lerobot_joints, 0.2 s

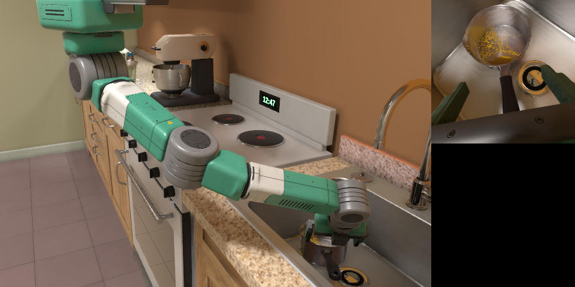R joints 11 70 -93 53 -68 71 -88, 535 286 863, -29 50 -82, 86 51 0, 110. Torso joints 269. Base. Camera 816 -533 1441, -59 72 -36, 77 64 1
{"j1.pos": 11.0, "j2.pos": 70.3, "j3.pos": -93.3, "j4.pos": 52.5, "j5.pos": -67.7, "j6.pos": 70.5, "j7.pos": -87.7, "grip.pos": 100, "t1.pos": 268.9, "forward.pos": 0.0, "left.pos": 0.0, "turn_left.pos": 0.0}

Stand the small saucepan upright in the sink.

{"j1.pos": 13.7, "j2.pos": 75.5, "j3.pos": -94.1, "j4.pos": 59.3, "j5.pos": -64.9, "j6.pos": 71.7, "j7.pos": -82.8, "grip.pos": 100, "t1.pos": 268.7, "forward.pos": -0.2, "left.pos": 0.1, "turn_left.pos": 0.0}
